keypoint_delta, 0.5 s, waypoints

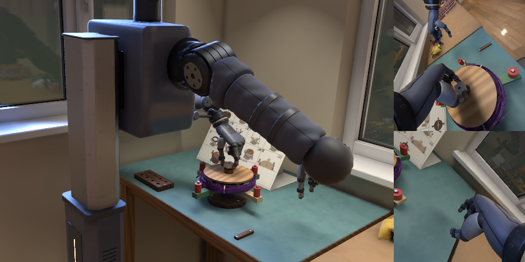R 346 520 1183, 0 100 0, 67 0 74, 31, tips 16 15 124, 16 78 126, 6 44 74, -10 40 66, -21 39 59. L 130 523 1394, 0 100 0, -74 0 67, 16, tips 18 -26 124, 14 -69 125, 7 -45 63, -10 -43 56, -22 -42 51. Base. Camera 658, 1 28 96, 100 -4 0

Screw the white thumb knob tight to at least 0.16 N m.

R500500500503500503497500497t500500500i500500500m500500500r500500500l500500499 L501499500511500492486500508t492474490i505529489m500500500r500500500l501501501 B500500500
